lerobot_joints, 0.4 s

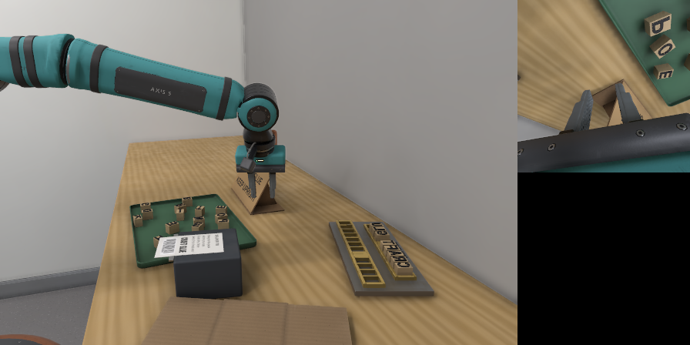R joints 19 11 94 19 71 -82, 765 -166 902, 18 27 -95, -85 53 -1, 35. Base. Camera 376 -931 1191, 43 86 -27, 89 -45 -2
{"j1.pos": 18.8, "j2.pos": 10.9, "j3.pos": 94.1, "j4.pos": 19.4, "j5.pos": 70.8, "j6.pos": -82.4, "grip.pos": 32, "forward.pos": 0.0, "left.pos": 0.0, "turn_left.pos": 0.0}

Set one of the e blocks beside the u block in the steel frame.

{"j1.pos": 14.5, "j2.pos": 2.8, "j3.pos": 106.5, "j4.pos": 21.6, "j5.pos": 64.9, "j6.pos": -78.8, "grip.pos": 32, "forward.pos": 0.0, "left.pos": 0.0, "turn_left.pos": 0.0}
